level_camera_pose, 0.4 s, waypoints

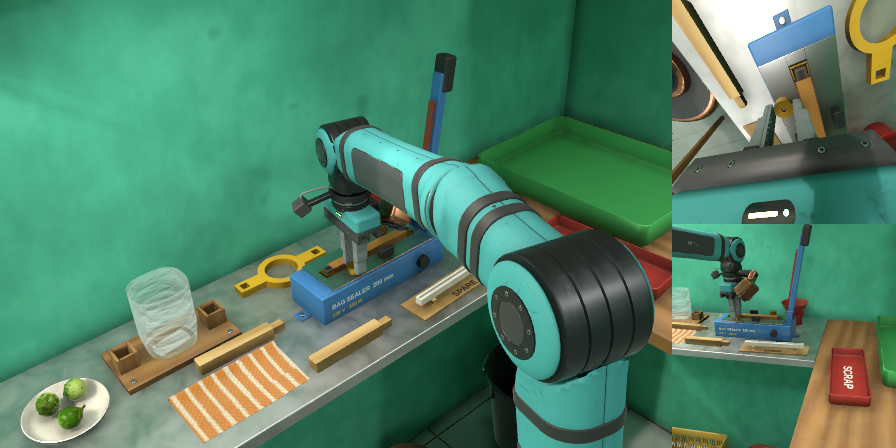R -18 726 1023, 0 100 0, -50 0 86, 26. Camera 1656, -4 53 84, 100 7 0
R496682506500600500450500586026

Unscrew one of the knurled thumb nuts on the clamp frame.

R495682506500600500400500508020
